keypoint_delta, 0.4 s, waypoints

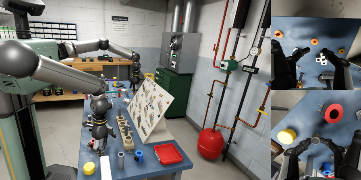R -136 524 588, 1 100 -1, 29 0 96, 20, tips 0 -21 144, 23 101 131, 0 17 146, -23 101 131. L 17 488 1268, -1 100 -1, 21 0 -98, 33, tips 0 27 145, 23 -100 131, 0 -24 146, -23 -100 131. Base. Camera 564, 2 35 94, 100 -5 0

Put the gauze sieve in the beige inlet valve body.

R509450506509499519500498486t500516494i500491508m500479491r500491508 L500500500502500495500500504t500501500i500497497m500500500r500497497 B500500500
